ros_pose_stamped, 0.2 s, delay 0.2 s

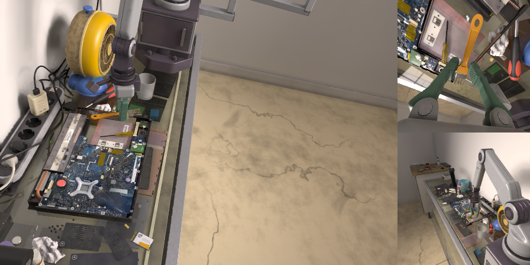R 418 -71 57, -1 1 -100, -93 -36 0, 21. Camera 1096 66 708, -70 10 -70, -6 98 20
pose: {position: {x: 0.4177, y: -0.0715, z: 0.0569}, orientation: {x: -0.825, y: 0.564, z: 0.006, w: 0.001}}
gripper: {position: 0.0215}

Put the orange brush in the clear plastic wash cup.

pose: {position: {x: 0.3856, y: -0.0605, z: 0.1076}, orientation: {x: -0.845, y: 0.519, z: 0.121, w: 0.043}}
gripper: {position: 0.0118}
